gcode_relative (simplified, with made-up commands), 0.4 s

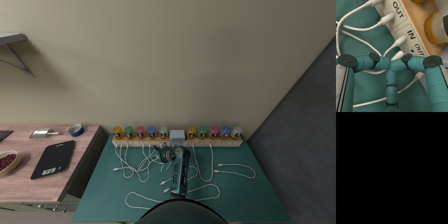R 488 175 55, 55 38 -74, 70 -70 16, 0, tips 0 -10 137, 4 3 134, -9 5 138. Base. Head 17 43. Camera 109 24 801, 70 22 -68, 30 -96 0

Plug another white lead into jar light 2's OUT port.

G91 G1 X12.4 Y-9.3 Z-11.9 A1.2 B0.6 C-4.8 S19.6
M100 (thumb) 0.0 1.0 -1.4
M100 (index) -0.6 -0.6 -1.2
